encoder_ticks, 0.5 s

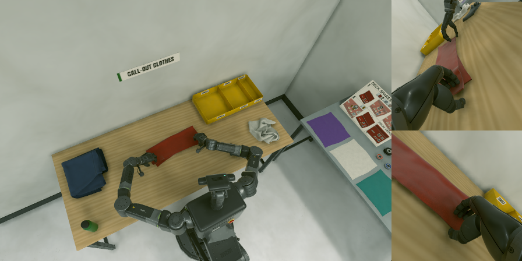R joints 51 46 -60 109 27 -64 53, 536 -178 19, 15 2 -99, 98 13 15, 38, tips 15 20 124, 21 74 125, 4 73 125, -13 74 122, -27 76 109. L joints 80 48 -93 74 130 -53 -74, 535 202 19, 3 -15 -99, -17 97 -15, 38, tips 15 -20 124, 21 -73 125, 4 -74 125, -13 -74 122, -28 -76 110. Torso joints 259. Base. Camera -142 262 1736, 40 -24 -88, -46 -89 4
2624,2568,1361,3284,2351,1318,2649,38,15,20,124,21,74,125,4,73,125,-13,74,122,-27,76,109,2955,2589,994,2890,3524,1445,1205,38,15,-20,124,21,-73,125,4,-74,125,-13,-74,122,-28,-76,110,259,0,0,2048

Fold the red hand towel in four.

2622,2565,1360,3276,2349,1322,2648,32,15,26,124,21,72,125,4,72,125,-13,68,122,-27,70,109,2949,2584,995,2882,3524,1446,1200,32,15,-26,124,21,-71,125,4,-72,125,-13,-68,122,-28,-70,110,259,0,0,2048
